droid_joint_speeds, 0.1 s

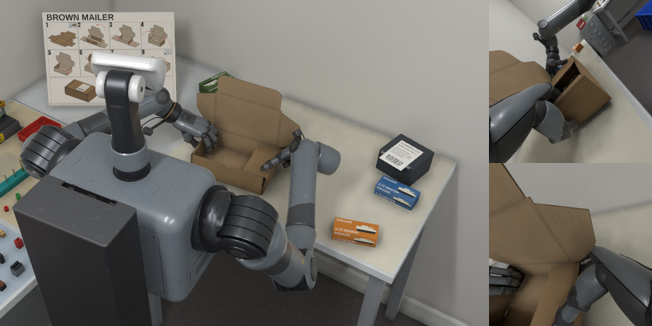R joints 22 15 -13 89 54 -64 41, 626 -53 857, -19 82 -54, 96 4 -28, 81, tips 16 -23 116, 29 105 124, 6 44 75, -13 40 67. L joints 27 44 -27 93 87 -60 -65, 600 156 834, 24 -18 -95, -11 97 -21, 4, tips 16 -39 121, 25 -58 124, 6 -60 124, -14 -63 122. Torso joints 649. Base. Camera -616 -522 2035, 68 30 -67, 43 -90 2

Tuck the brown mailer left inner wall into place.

[0.00, 0.00, 0.00, 0.00, 0.00, 0.00, 0.00, 0.31, 0.000, 0.000, 0.000, 0.000, 0.000, 0.000, 0.000, 0.000, 0.000, 0.000, 0.000, 0.000, 0.00, 0.00, 0.00, 0.00, 0.00, 0.00, 0.00, 1.00, 0.000, 0.000, 0.000, 0.000, 0.000, 0.000, 0.000, 0.000, 0.000, 0.000, 0.000, 0.000, 0.000, 0.000, 0.000, 0.00]
